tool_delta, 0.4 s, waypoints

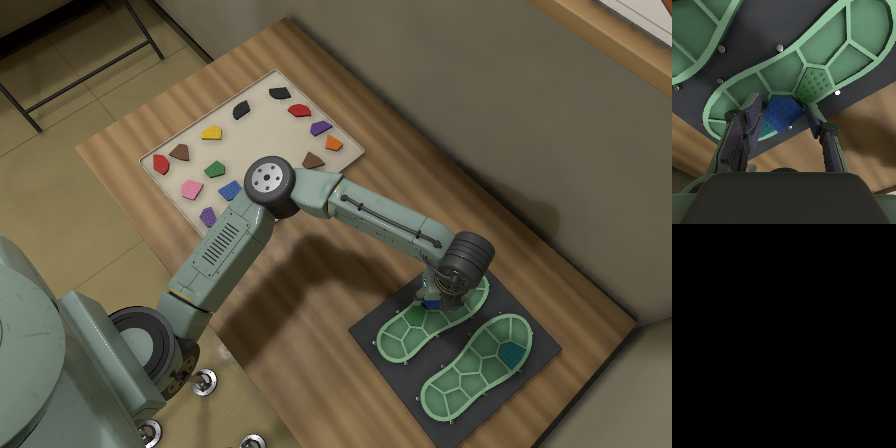R 203 911 232, 0 100 0, -100 0 -2, 55. Base. Camera 962, 0 91 40, 100 0 0

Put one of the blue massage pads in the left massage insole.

R500500508500500500490 B500500500
